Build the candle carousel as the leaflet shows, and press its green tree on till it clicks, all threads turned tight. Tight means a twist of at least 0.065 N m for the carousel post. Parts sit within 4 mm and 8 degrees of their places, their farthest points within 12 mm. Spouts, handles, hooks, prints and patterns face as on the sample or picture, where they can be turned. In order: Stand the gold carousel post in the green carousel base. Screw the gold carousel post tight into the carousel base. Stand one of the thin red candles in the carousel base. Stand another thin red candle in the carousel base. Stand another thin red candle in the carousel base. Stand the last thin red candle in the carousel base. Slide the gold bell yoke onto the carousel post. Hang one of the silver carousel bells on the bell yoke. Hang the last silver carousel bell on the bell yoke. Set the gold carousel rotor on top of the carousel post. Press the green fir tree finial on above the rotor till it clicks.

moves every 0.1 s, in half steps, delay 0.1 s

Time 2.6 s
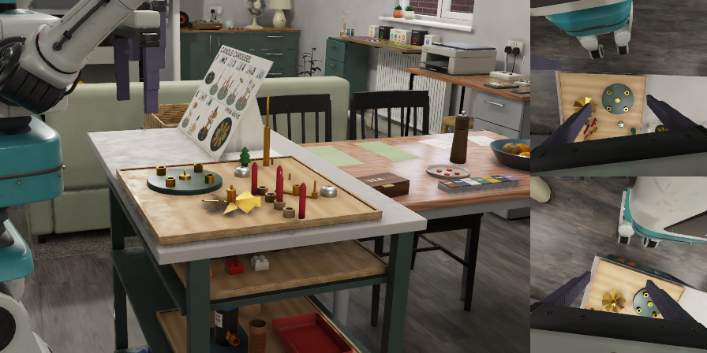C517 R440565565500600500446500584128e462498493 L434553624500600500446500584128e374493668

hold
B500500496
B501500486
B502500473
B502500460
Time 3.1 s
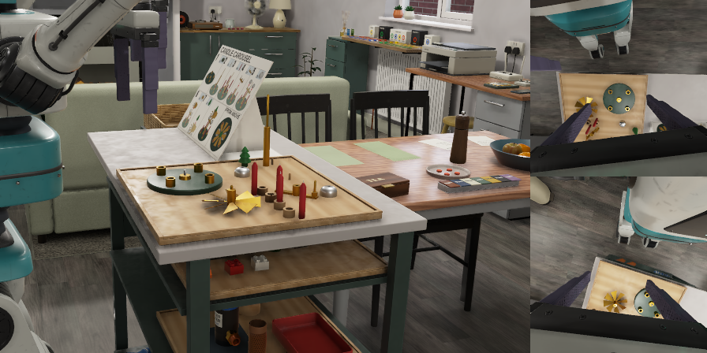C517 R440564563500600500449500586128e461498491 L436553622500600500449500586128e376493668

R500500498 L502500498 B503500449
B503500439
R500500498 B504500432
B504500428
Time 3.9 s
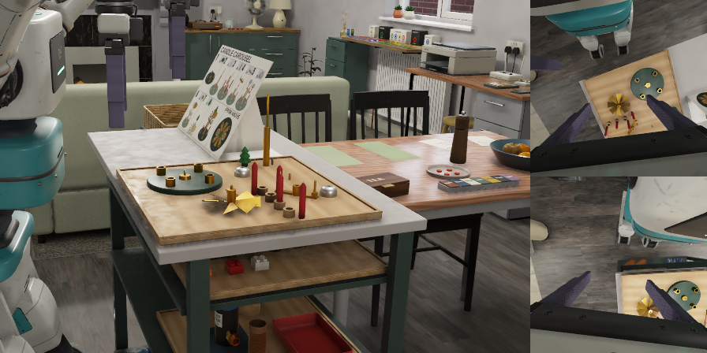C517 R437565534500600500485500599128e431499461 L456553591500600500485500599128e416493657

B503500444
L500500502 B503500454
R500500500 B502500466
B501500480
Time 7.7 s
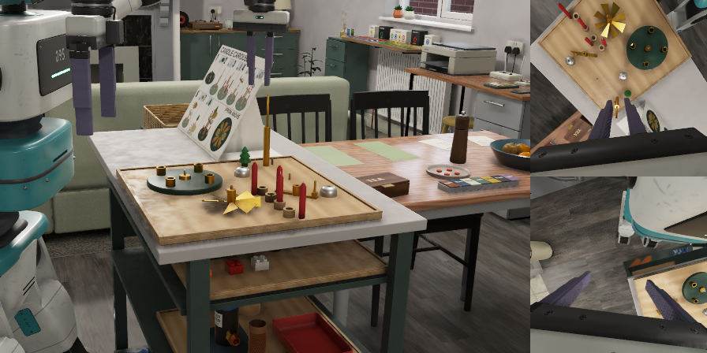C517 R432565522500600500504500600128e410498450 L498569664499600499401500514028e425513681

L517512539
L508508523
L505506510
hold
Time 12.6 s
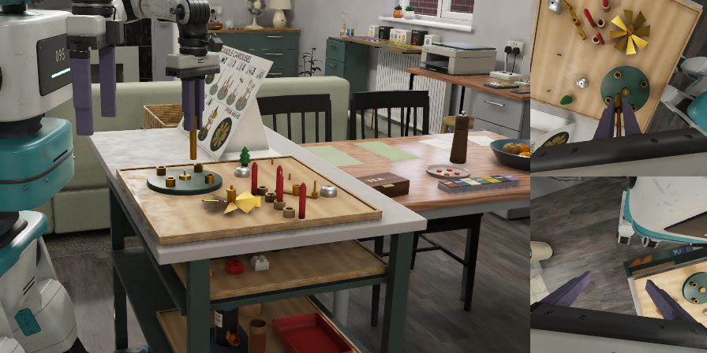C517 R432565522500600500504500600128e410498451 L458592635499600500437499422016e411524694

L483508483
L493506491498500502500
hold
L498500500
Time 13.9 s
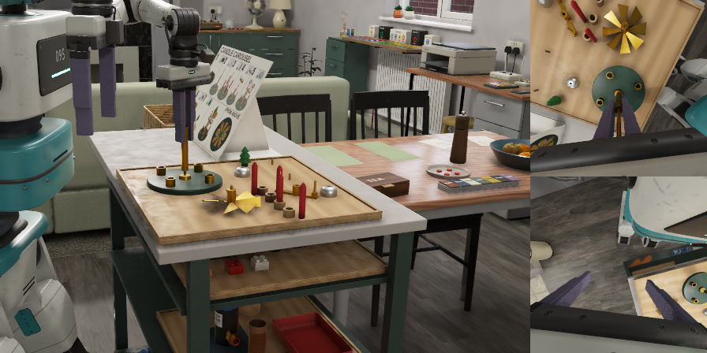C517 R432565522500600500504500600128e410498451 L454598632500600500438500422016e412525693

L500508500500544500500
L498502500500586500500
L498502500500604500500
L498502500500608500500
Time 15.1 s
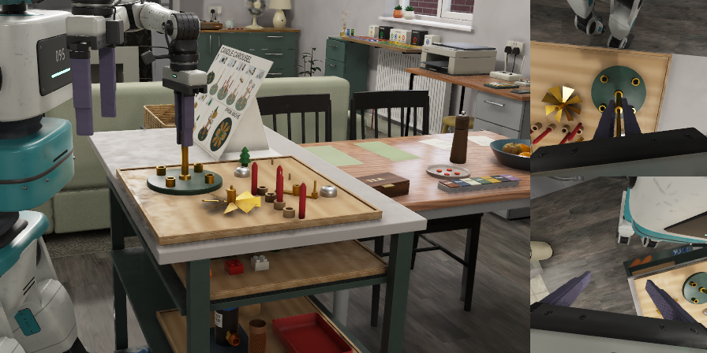C517 R432565522500600500504500600128e410498450 L454600632500600500451500587016e413530694

L498502500500606500500
L498502500500606500500e500502500
L498502500500608500500
L498502500500602500500
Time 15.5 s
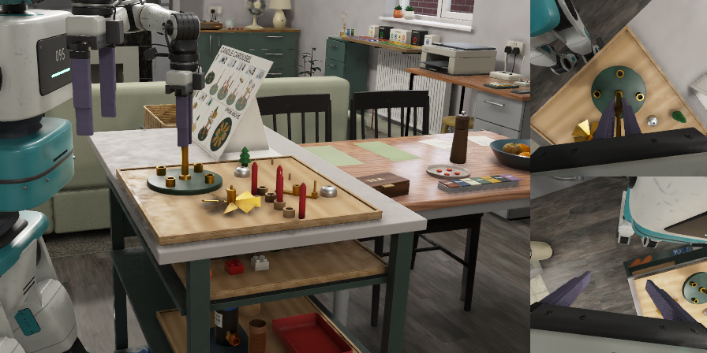C517 R432565522500600500504500600128e410498450 L454600632500600500529500596016e413530694

L498502500500562500500
L498502500500522500500
hold
hold
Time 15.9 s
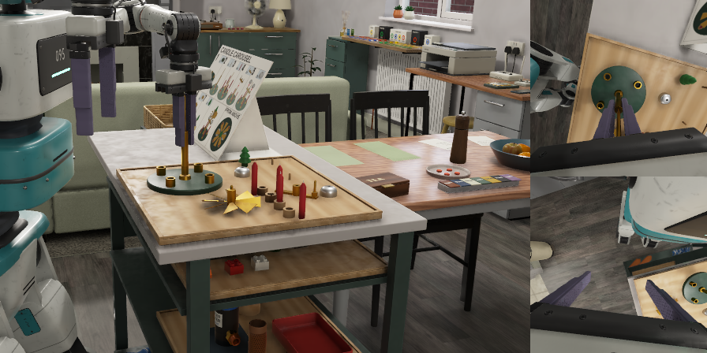C517 R432565522500600500504500600128e410498450 L454600632500600500570500571016e413531695

L498504500500498500513
hold
hold
hold
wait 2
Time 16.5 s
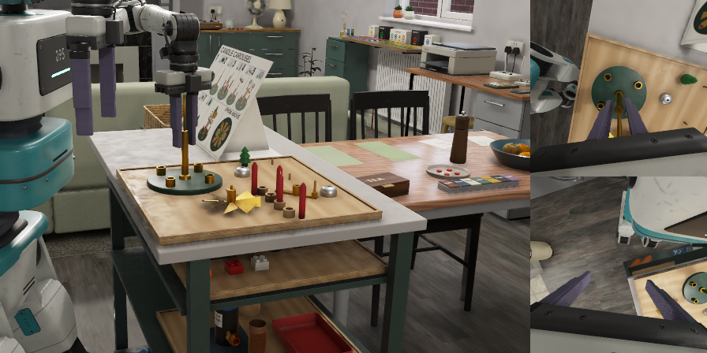C517 R432565522500600500504500600128e410498450 L454601632500600500570500571029e413531695

L500498500500492500500
L502498500500454500500e500492498
L502500500500414500500
L500500500500394500500
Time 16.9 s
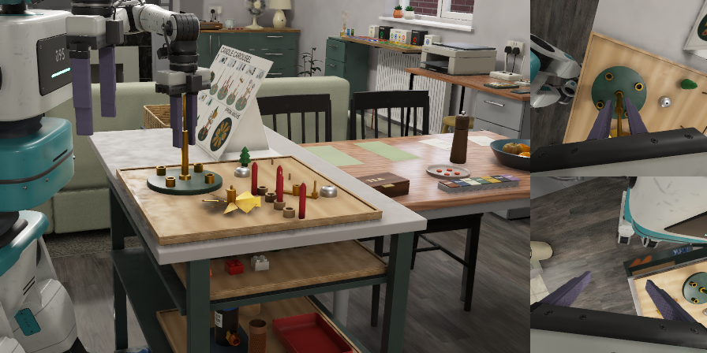C517 R432565522500600500504500600128e410498450 L454600632500600500559500581029e413531695

L500500500500392500500e500494498
L500500500500392500500
L500500500500390500500
L500500500500390500500
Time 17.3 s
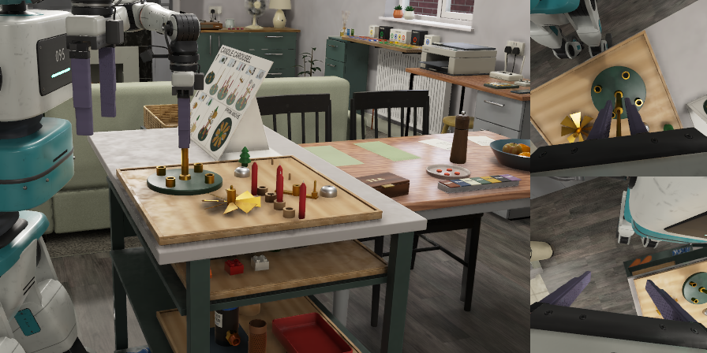C517 R432565522500600500504500600128e410498451 L454600632500600500483500599029e413530694

L500500500500390500500e498492500
L500500500500392500500
L500500500500392500500
L500500500500390500500e498496500
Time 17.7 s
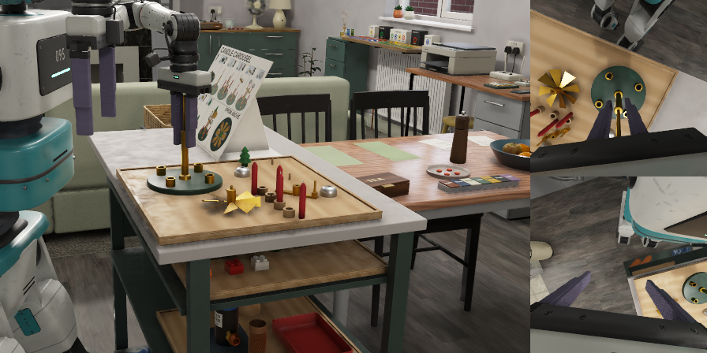C517 R432565522500600500504500600128e410498451 L454600632500600500416500554029e413529694

L500500500500390500500
L500500500500392500500
L500500500500392500500e498494500
L500500500500390498500
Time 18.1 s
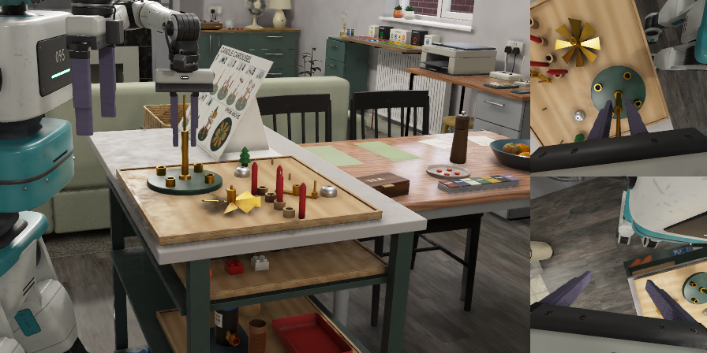C517 R432565522500600500504500600128e410499451 L454600632500600500403500475029e413529694

L500500500500390498500
L500500500500392500500e498496502
L500500500500392500500
L500500500500392500500e498488498
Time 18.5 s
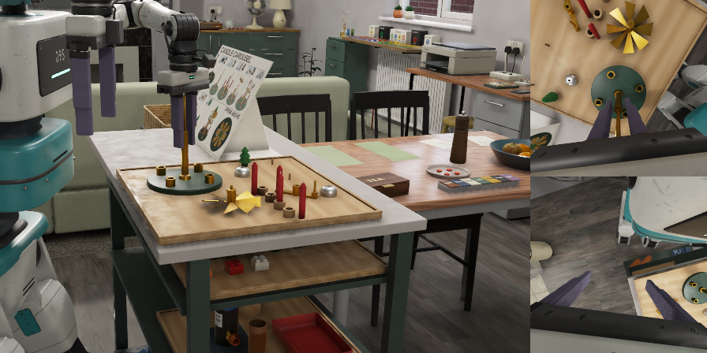C517 R432564522500600500504500600128e410498451 L454600632500600500453500412029e413528694

L500500500500390500500
L500500500500390500500
L500500500500392500500
L500500500500392500500
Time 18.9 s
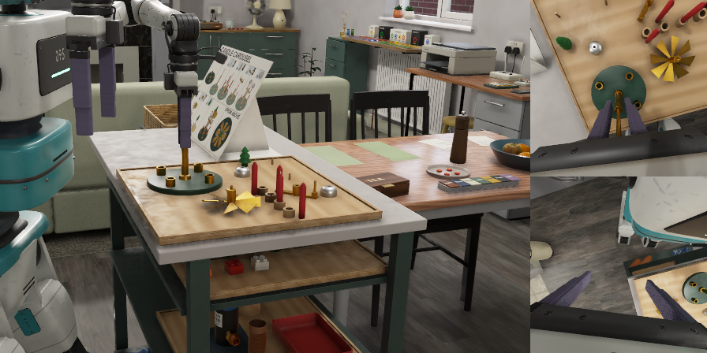C517 R432565522500600500504500600128e410498451 L454600632500600500533500405029e412526694

L500500500500390500500
L500500500500390500500
L500500500500392500500
L500500500500392500500
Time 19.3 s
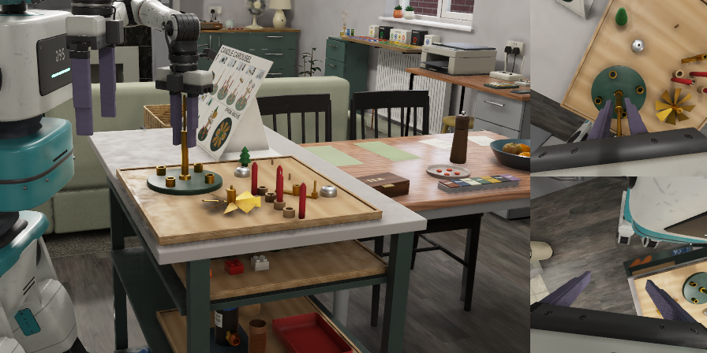C517 R432565522500600500504500600128e410498450 L454600632500600500592500460029e412527694

L500500500502398500500
L500500500502436500500
L500500500500478500500
hold
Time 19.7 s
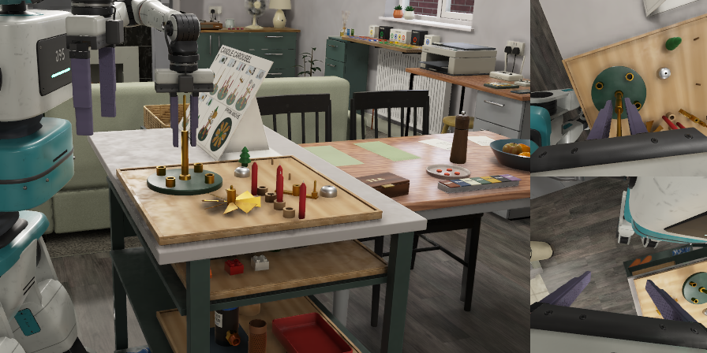C517 R432565522500600500504500600128e410498450 L454600632500600501597500526029e413526694

L500500500500500500471
hold
hold
hold
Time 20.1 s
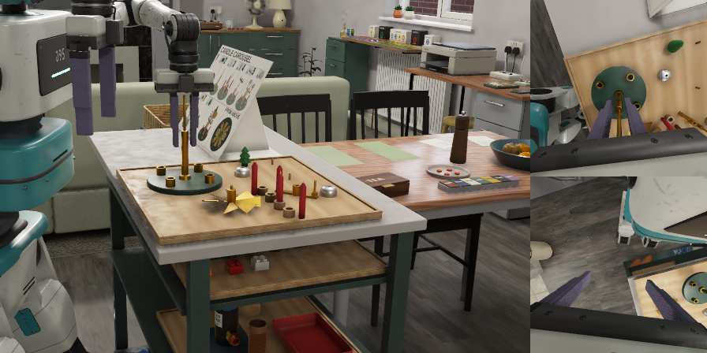C517 R432565522500600500504500600128e410498450 L454600632500600501596500528029e413527694

hold
hold
L498500500500508500500
L498500500500546500500e498498500
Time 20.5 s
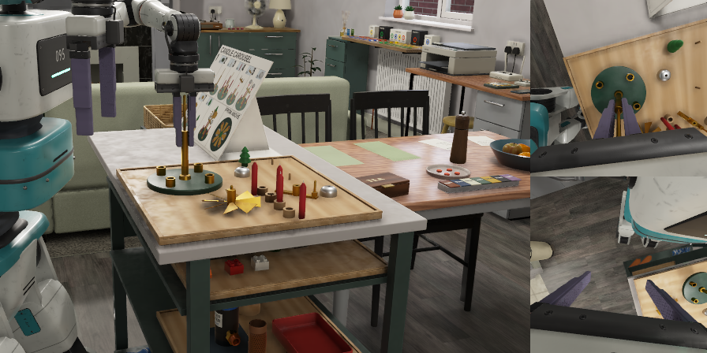C517 R432565522500600500504500600128e410498450 L454600632500600501596500528016e413527694

L498500500500588500500
L498500500500606502500
L498500500500608502500e500502502
L498500500500610500500
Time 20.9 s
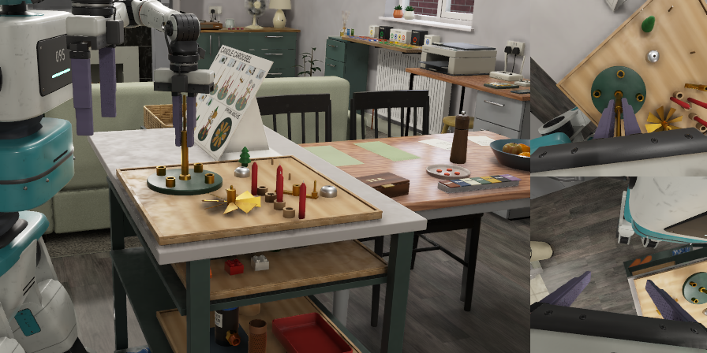C517 R432565522500600500504500600128e410499450 L454600632500600500596500474016e413527694

L498500500500610502500
L498500500500610502500
L498500500500610502500e500502502
L498500500500610502500
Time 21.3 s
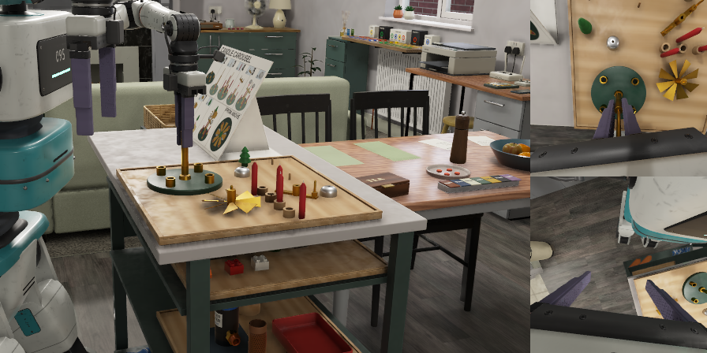C517 R432565522500600500504500600128e410498451 L454601632501600500546500411016e413529694

L498500500500610502500
L498500500502610502500e502502502
L498500500502610502500
L498500500502608502500e504498498
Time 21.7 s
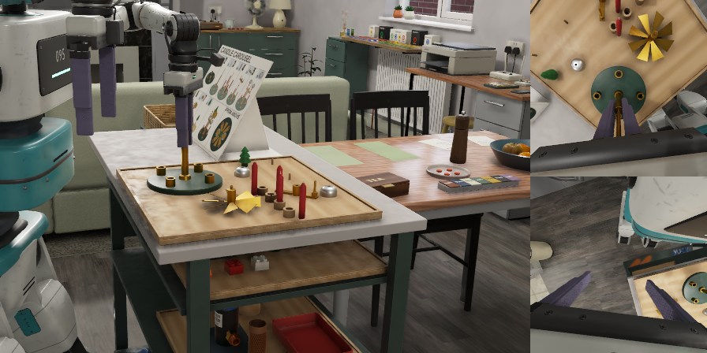C517 R432565522500600500504500600128e410498451 L454601632500600500465500406016e413529694

L498500500502608500500
L498498500502610500500
L498498500502610500500e502496498
L498498500502610500500
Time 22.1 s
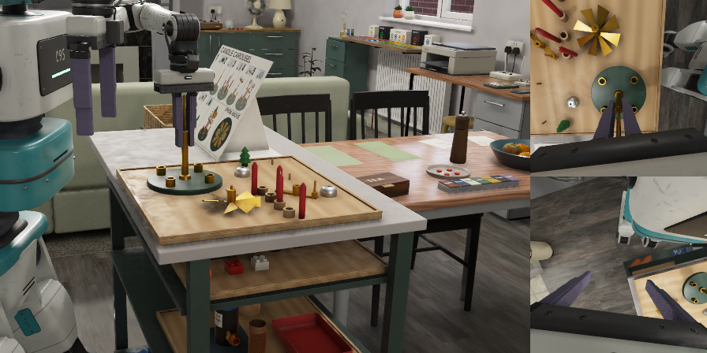C517 R432565522500600500504500600128e410498451 L454601632500600500408500462016e413530695

L498498500502610500500
L498498500502610500500
L498498500502610500500e502500500
L498498500502610500500
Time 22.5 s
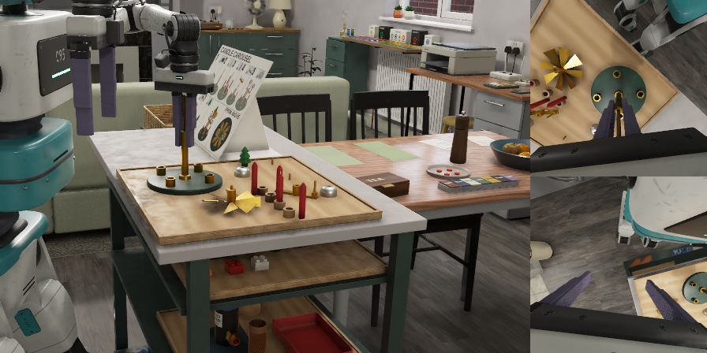C517 R432565522500600500504500600128e410498450 L454601632500600500409500542016e413531695

L498498500502610500500
L498498500500610500500e500500500
L498498500500610500500
L498498500500610500500
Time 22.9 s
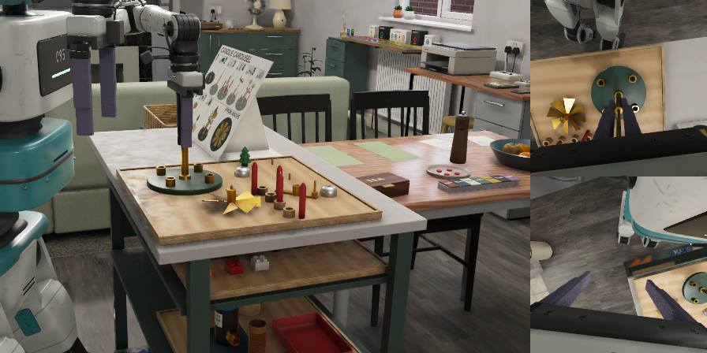C517 R432565522500600500504500600128e410499450 L454601632500600500470500595016e413531695

L498498500500608500500
L498498500500608500500e500498500
L498498500500602500500
L498498500500564500500
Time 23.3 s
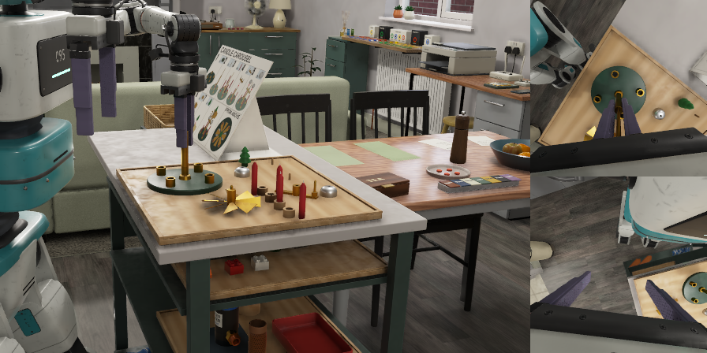C517 R432564522500600500504500600128e410498450 L454601632500600500550500587016e414532695

L498498500500524500500
hold
hold
L498498500500498500513
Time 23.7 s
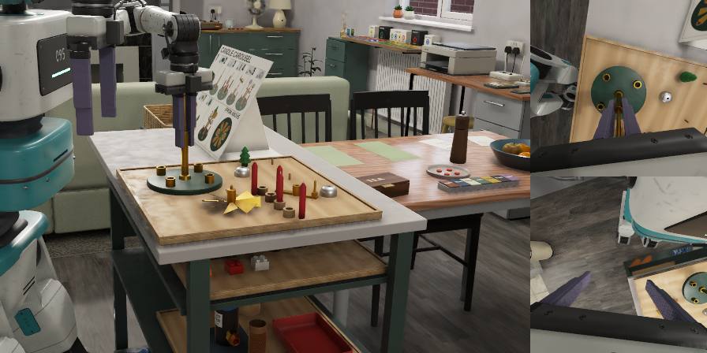C517 R432565522500600500504500600128e410498450 L454601632500600500573500568016e414532695

hold
hold
hold
L502500500500492500500
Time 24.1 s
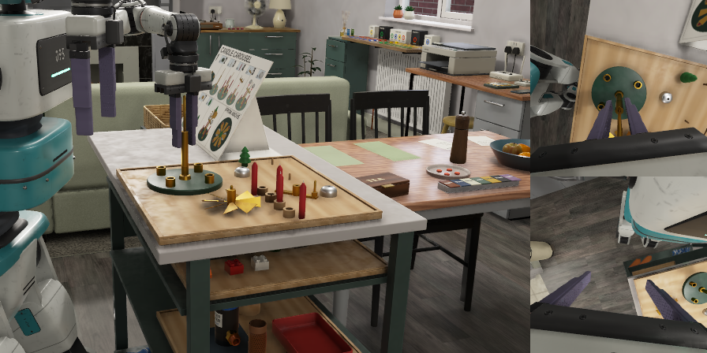C517 R432565522500600500504500600128e410498451 L454600632500600500573500569029e414532695

L502500500500454500500
L500500500500412500500
L500500500500394498500e498496500
L500500500500390498500
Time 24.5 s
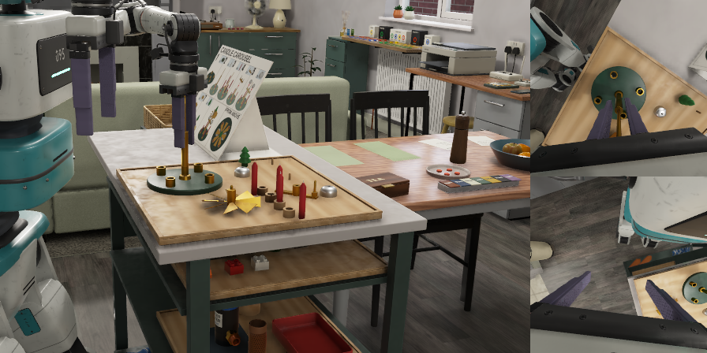C517 R432565522500600500504500600128e410498450 L454600632500600500536500593029e414533695

L500500500500390500500e498492500
L500500500500390500500
L500500500500390500500
L500500500500390500500
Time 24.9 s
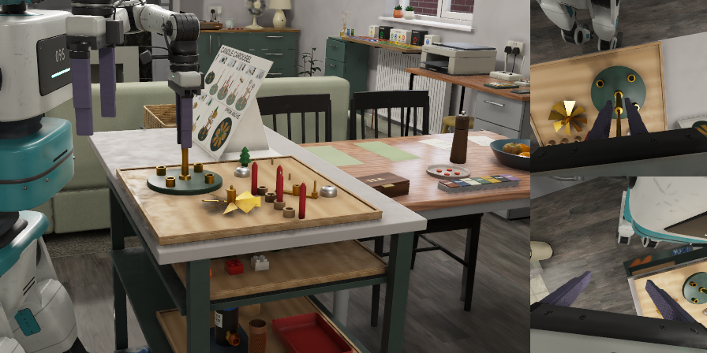C517 R432565522500600500504500600128e410498450 L454600632500600501456499590029e413531694

L500500500498390500500e496494500
L500500500500392500500
L500500500500392500500
L500500500500390498500
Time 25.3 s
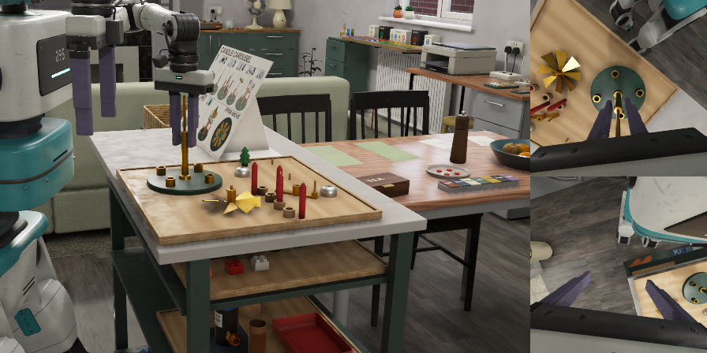C517 R432565522500600500504500600128e410498451 L454600632500600501404499528029e413530694

L500500500500390498500e498496500
L500500500500390500500
L502500500500390500500
L500500500500390500500e498492500
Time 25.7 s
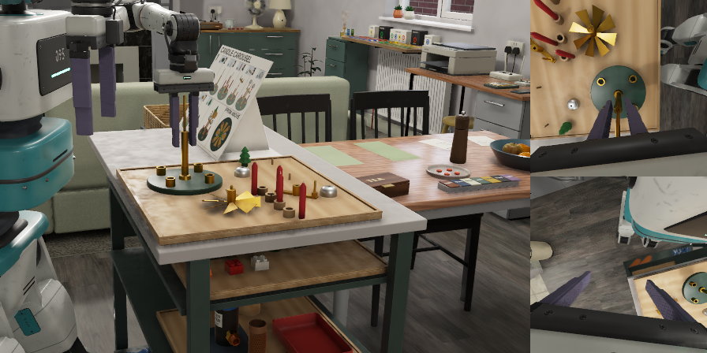C517 R432565522500600500504500600128e410498451 L454601632500600500415500448029e413530694

L500500500500392500500
L500498500500392498500
L500500500500390498500
L500500500500390500500e498492498
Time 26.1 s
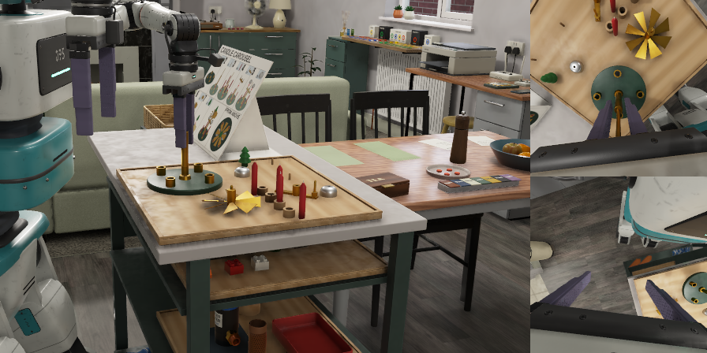C517 R432565522500600500504500600128e410498451 L454600632500600500480500402029e413529694

L500500500500390500500
L500500500500390500500
L500500500500390500500e500496500
L500500500500390500500
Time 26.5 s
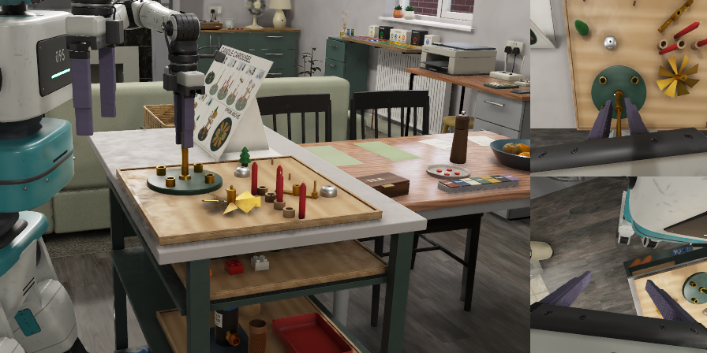C517 R432565522500600500504500600128e410499450 L454601632500600500559500419029e413528694

L500500498500392500500e500490498
L500500500500392500500
L500498500500390500500
L500500500500398500500
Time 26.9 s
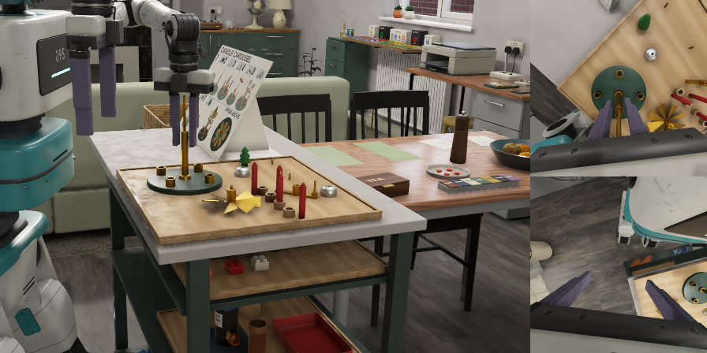C517 R432565522500600500504500600128e410498450 L454600632500600500599500488029e413527694

L500500500500436500500e498490498
hold
L500500500
L500500500500500500471
